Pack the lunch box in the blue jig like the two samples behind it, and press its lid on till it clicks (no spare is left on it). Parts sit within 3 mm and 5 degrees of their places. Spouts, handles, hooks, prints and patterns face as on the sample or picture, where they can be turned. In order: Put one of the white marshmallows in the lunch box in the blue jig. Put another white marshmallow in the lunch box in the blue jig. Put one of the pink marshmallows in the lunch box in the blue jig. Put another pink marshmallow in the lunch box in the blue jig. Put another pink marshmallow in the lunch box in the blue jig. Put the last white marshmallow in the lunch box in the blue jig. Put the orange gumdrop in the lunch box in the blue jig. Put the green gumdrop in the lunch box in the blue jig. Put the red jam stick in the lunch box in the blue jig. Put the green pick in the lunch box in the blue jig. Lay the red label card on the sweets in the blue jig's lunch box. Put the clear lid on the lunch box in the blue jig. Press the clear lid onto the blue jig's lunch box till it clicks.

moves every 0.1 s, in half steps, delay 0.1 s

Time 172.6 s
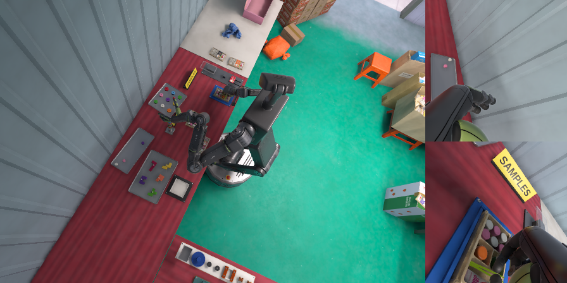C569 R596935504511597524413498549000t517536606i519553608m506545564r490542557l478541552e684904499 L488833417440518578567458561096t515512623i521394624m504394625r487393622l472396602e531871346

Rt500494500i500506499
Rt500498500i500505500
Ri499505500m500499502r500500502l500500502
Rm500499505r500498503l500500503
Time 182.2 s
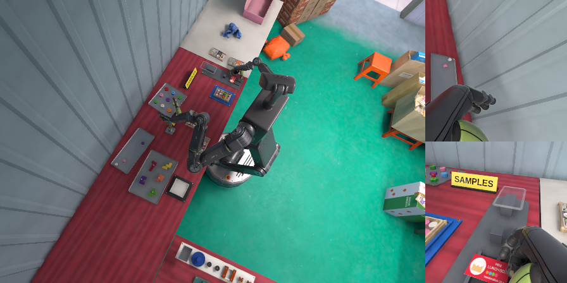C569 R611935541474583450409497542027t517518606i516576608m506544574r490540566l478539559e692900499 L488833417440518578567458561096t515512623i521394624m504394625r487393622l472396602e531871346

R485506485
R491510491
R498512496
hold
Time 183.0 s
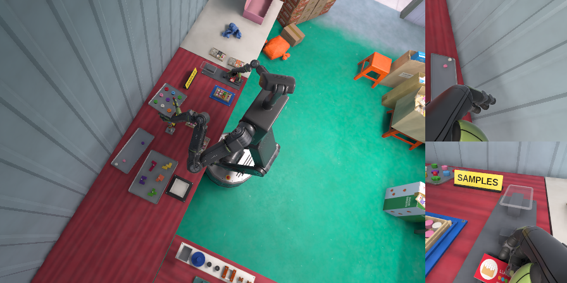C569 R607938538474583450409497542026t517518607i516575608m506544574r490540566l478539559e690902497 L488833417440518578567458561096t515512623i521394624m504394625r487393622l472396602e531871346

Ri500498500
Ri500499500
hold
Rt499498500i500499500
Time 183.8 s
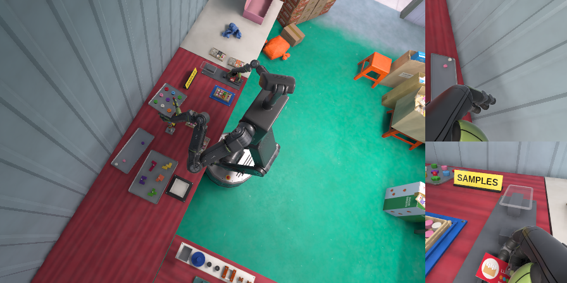C569 R607938538474583450409497542020t518522607i517569608m506544573r490540565l479539559e690902497 L488833417440518578567458561096t515512623i521394624m504394625r487393622l472396602e531871346

R502498494
R502498494
R501498492500498502500t500503500i500501500m500500502r500500501l500500501
R501498492t499498500i499505500
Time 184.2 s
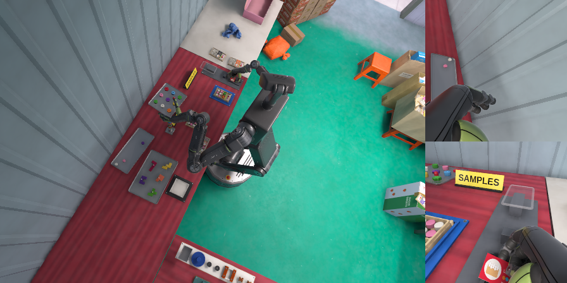C569 R607938537474583450409497542020t517521607i517569608m506544572r490540565l479539558e691902496 L488833417440518578567458561096t515512623i521394624m504394625r487393622l472396602e531871346

R502498494500498500500
hold
hold
hold
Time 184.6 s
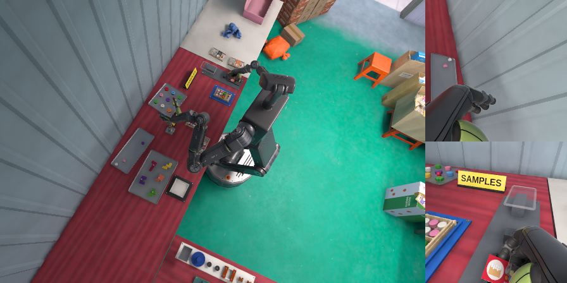C569 R607938536474583450409496541024t516520607i516574608m506544574r490540566l479539559e691902496 L488833417440518578567458561096t515512623i521394624m504394625r487393622l472396602e531871346

hold
Rm499500501
R502490500r500500501
R504484502
R509484507
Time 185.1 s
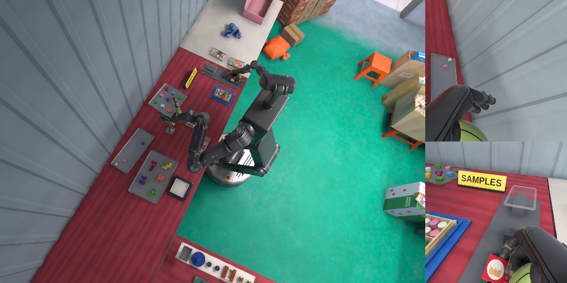C569 R607937536475583450409497540025t516519607i516574608m506544575r490540566l479539559e691902496 L488833417440518578567458561096t515512623i521394624m504394625r487393622l472396602e531871346

R515490513m501500499
R519496517r500500499
R519500517
R513500511
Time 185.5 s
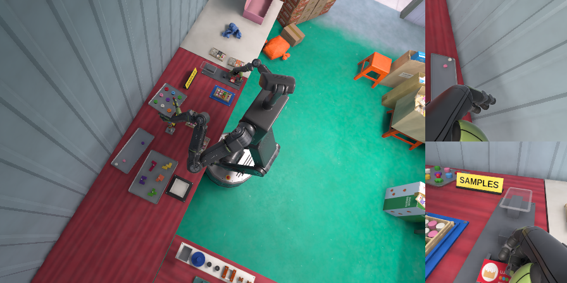C569 R610935538475582449409497540025t516519607i516574608m506544574r490540567l479539559e692900497 L488833417440518578567458561096t515512623i521394624m504394625r487393622l472396602e531871346

hold
R500498500
hold
R500498500502500500500t501505500i501494500
R501496508510500495500t502511500i502488500
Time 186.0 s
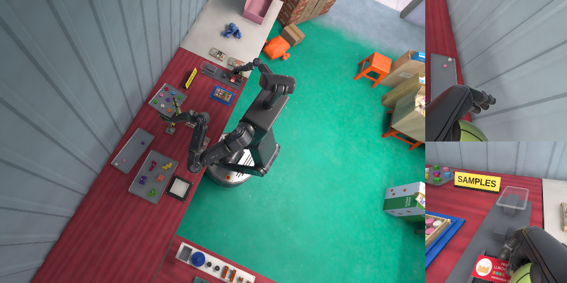C569 R611935540475582449409497540025t516519607i516574608m506544574r490540566l479539559e693900498 L488833417440518578567458561096t515512623i521394624m504394625r487393622l472396602e531871346

R501494516519502491500t501511500i501488500
R501492520525502488500t501509500i501495500
R503492518527500486500i500495500
R501494516529500486500t500504500
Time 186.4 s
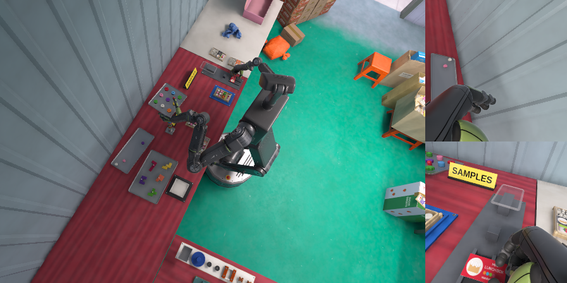C569 R612935544480591462409497541007t518531607i518563608m507543574r490540566l479539559e694899499 L488833417440518578567458561096t515512623i521394624m504394625r487393622l472396602e531871346

R501496516529502486500t499494499i500497499
R501498518527502488500t500498498i501495498m500500498r500500498l500500498
R501504518525500488500t500500499i500499500m499500500r500500501l500500501
R501512514515500491500i501497499m499500500r500500499l501500500
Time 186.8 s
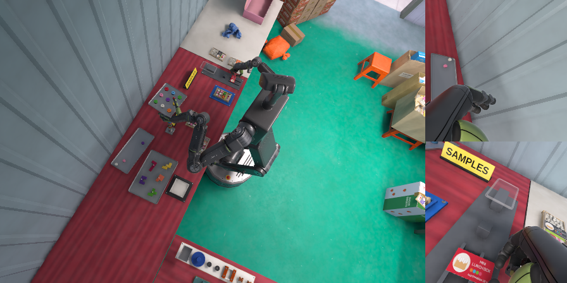C569 R612935549490598482409498541006t517530606i518558607m507543573r490540565l479539558e695897500 L488833417440518578567458561096t515512623i521394624m504394625r487393622l472396602e531871346

R501516510508500495500t501506498i501496498m500500497r500500497l500500498
R502518506t500500501i500501500m500500501r500500501l500500501
R502516502t500501501i499503501r500500501l500500501
R500508496m500500502
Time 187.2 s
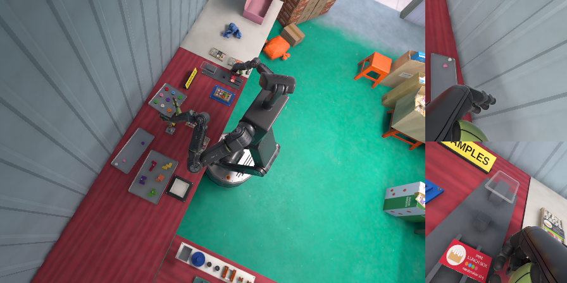C569 R613939551493599488408499540001t518534605i519557606m506543572r490540565l479539559e695897500 L488833417440518578567458561096t515512623i521394624m504394625r487393622l472396602e531871346

R497502492m500500501
R497498490
R497498490
R497498490
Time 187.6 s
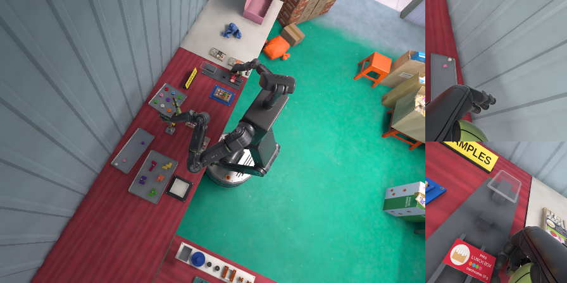C569 R612939549493599488408498540002t518534606i518559607m506543574r490540566l479539559e695898499 L488833417440518578567458561096t515512623i521394624m504394625r487393622l472396602e531871346

R497500490
R497500490
R497498490
R497496490
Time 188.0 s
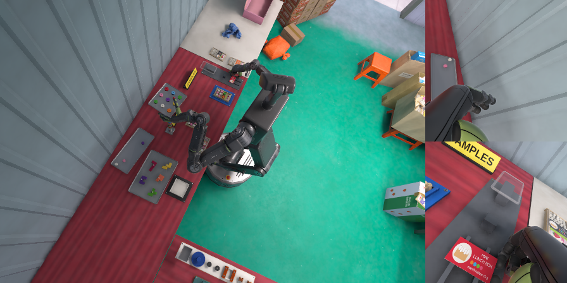C569 R611939548493599488408499540002t518534606i518559607m506543574r490540566l479539559e695898498 L488833417440518578567458561096t515512623i521394624m504394625r487393622l472396602e531871346

R497496492
R500492498
R502486502t500494500i499506500
R502478502t499486500i498515500
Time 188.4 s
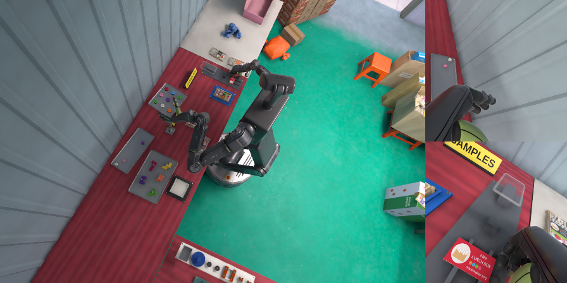C569 R611938547493599488408498540003t518534606i518560607m506543574r490540566l479539559e695898498 L488833417440518578567458561096t515512623i521394624m504394625r487393622l472396602e531871346

R502476496498500502500t499487501
R501484490488500507500t499491501e498502498
R501494488477500512500t499497500
R501500488473500514500
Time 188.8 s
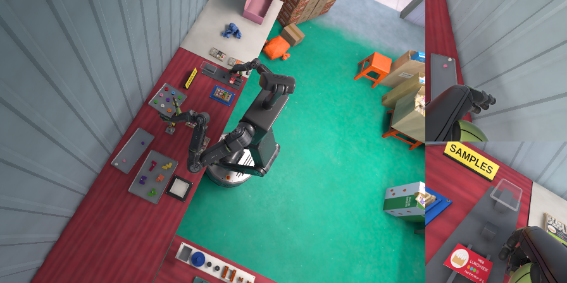C569 R611935546491598485409498540023t517521607i516574608m506543574r490540566l479539559e695898498 L488833417440518578567458561096t515512623i521394624m504394625r487393622l472396602e531871346

R501500490473498514500t500499499
R501500490473498514500
R501500488473498514500
R501502486473500512500
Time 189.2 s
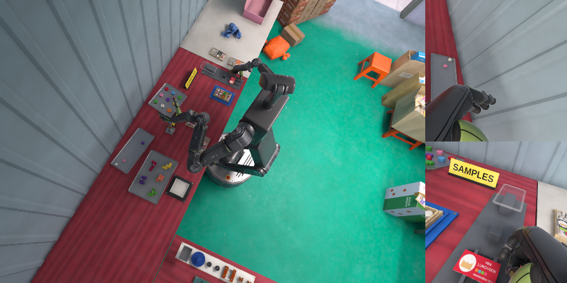C569 R611935542480591462408497540025t517519606i516574608m506543574r490540566l479539559e694899499 L488833417440518578567458561096t515512623i521394624m504394625r487393622l472396602e531871346

R499502488477500512500
R499500492486500507500
R502498496494500502500
hold
